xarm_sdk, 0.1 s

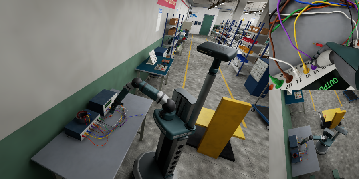R 454 -513 55, 7 -85 -52, 44 50 -75, 0, tips 17 45 124, 16 56 126, 6 44 73. Base. Camera 699 741 1108, -33 -79 -51, -94 34 8
arm.set_servo_cartesian([454.0, -512.9, 54.6, -125.1, 24.2, 168.9])
arm.set_gripper_position(0)
arm.move_thumb(17.5, 44.9, 124.0)
arm.move_index(16.2, 55.7, 125.9)
arm.move_middle(6.2, 43.7, 72.9)
base.move(0.0, 0.0, 0.0)

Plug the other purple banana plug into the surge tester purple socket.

arm.set_servo_cartesian([463.1, -522.9, 55.8, -124.5, 25.0, 169.2])
arm.move_thumb(19.9, 74.0, 107.9)
arm.move_index(23.2, 22.1, 108.1)
arm.move_middle(6.3, 43.7, 69.9)
base.move(0.1, 0.0, 0.0)
